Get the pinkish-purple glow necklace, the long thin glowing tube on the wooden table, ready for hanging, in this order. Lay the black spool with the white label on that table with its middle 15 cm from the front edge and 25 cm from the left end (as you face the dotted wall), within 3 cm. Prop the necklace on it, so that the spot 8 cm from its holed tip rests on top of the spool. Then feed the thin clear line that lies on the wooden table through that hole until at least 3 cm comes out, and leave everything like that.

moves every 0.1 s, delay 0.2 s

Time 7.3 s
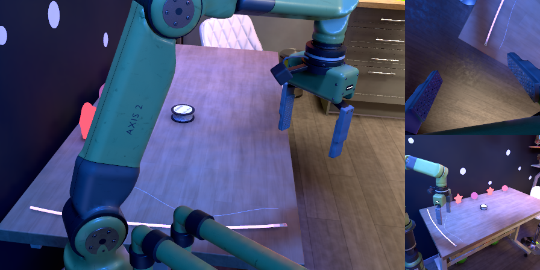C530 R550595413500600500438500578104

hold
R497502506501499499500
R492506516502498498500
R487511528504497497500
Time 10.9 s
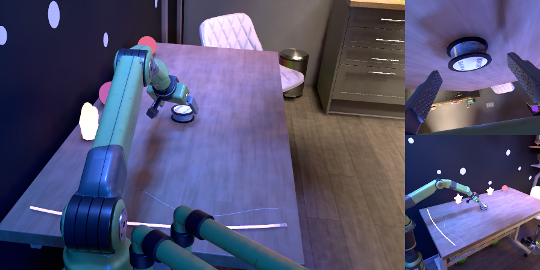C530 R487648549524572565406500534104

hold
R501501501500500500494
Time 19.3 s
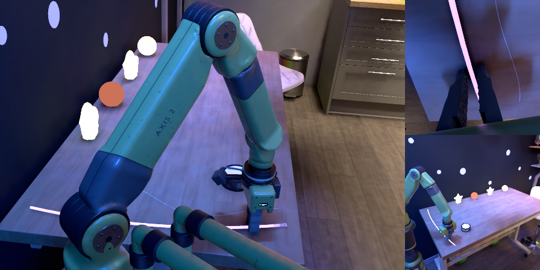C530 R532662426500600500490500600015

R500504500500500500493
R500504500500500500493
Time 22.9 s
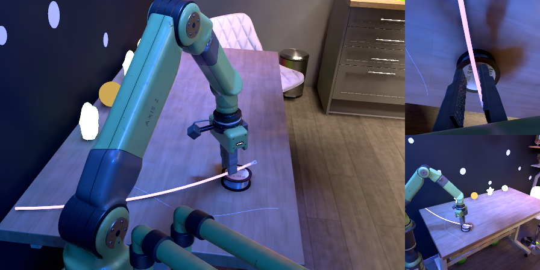C530 R522649461509599504460500592020

R508511458498505505500
R508516462498505504500
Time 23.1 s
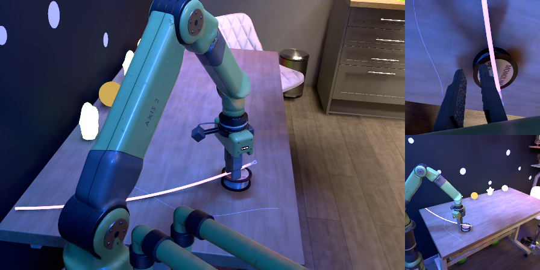C530 R524650453505600503463500593020

R506517471498503503500
R504514479499502503500
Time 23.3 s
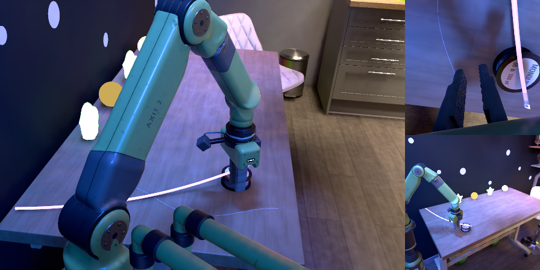C530 R526653445502600501466500594020

R502508487
hold
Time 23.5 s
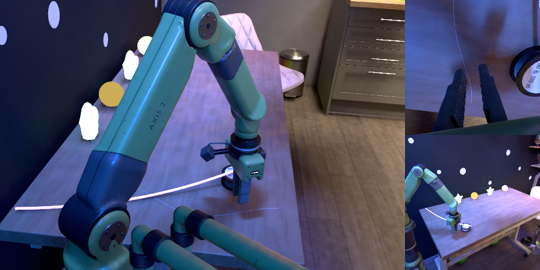C530 R527656440500600501468500595020

hold
hold
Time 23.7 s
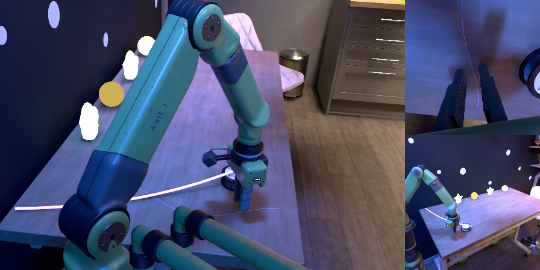C530 R527657438500600501468499595020

hold
R500508500499501500493
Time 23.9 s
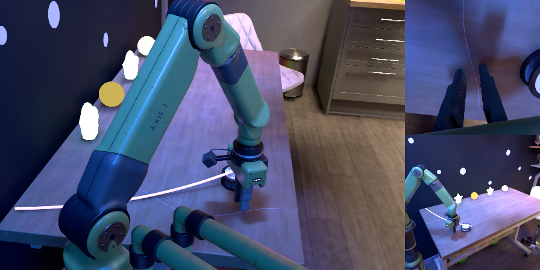C530 R527657438500600501468499595020

R500516500
R500517500500500500500
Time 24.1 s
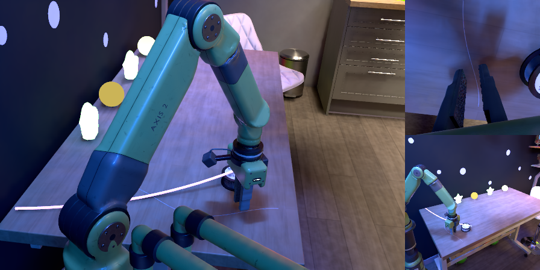C530 R527658438500600500469500595019

R500513500
R500508500
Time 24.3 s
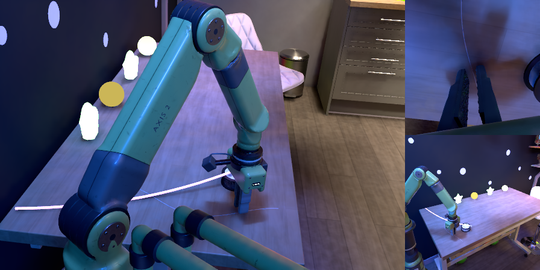C530 R527661439500600500469500595013

hold
R500504500500500500493
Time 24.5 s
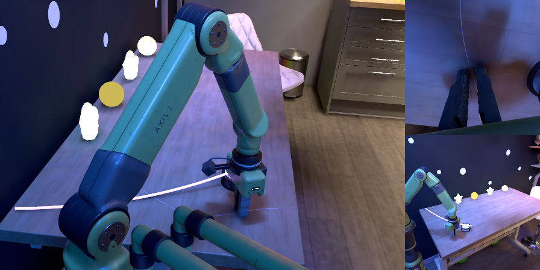C530 R527662438500600500469500595013

R500504500500500500493
R500504500500500500493
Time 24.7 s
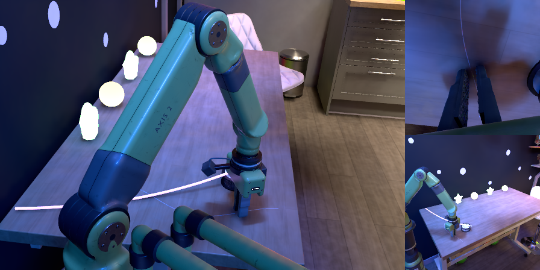C530 R527662438500600500469500595013

R500502500500500500495
hold
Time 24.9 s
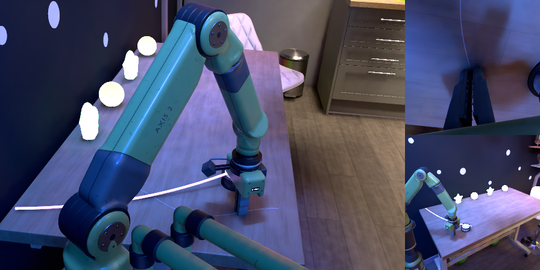C530 R527663438500600500469500595003

hold
hold
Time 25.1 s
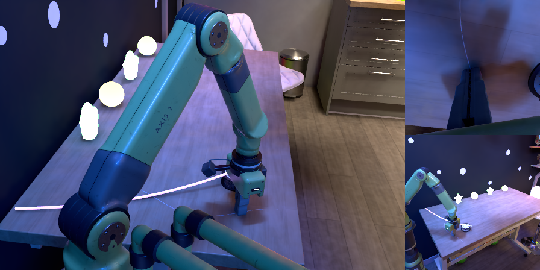C530 R527663438500600500469500595000

hold
hold
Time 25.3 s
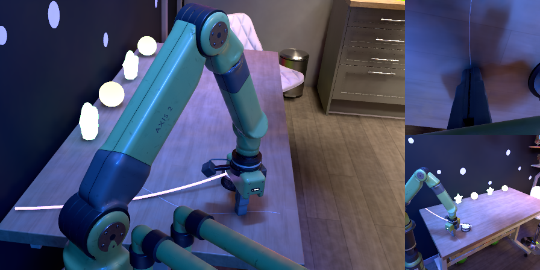C530 R527663438500600500469500595000

hold
R500491503498497502500
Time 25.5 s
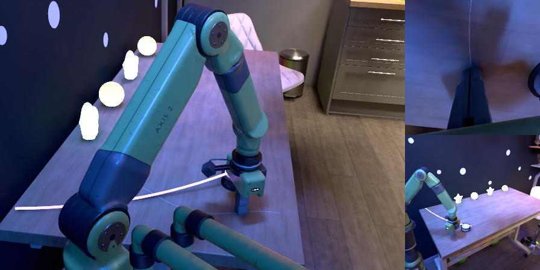C530 R527663438500600500469500595000

R499480505497494504500
R499467508495491506500
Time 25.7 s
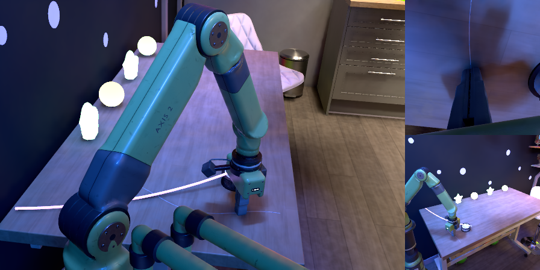C530 R527663438500600500468500595000

R498460508493488508500
R498462508492488508500
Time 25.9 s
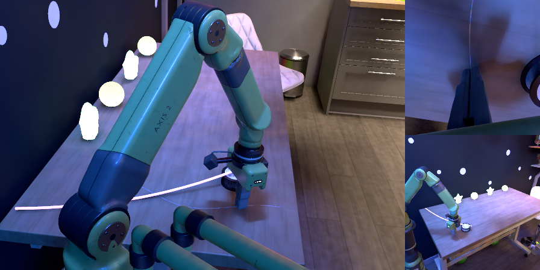C530 R527656440495600496462502592000

R498469507493488508500
R498479507493489508500
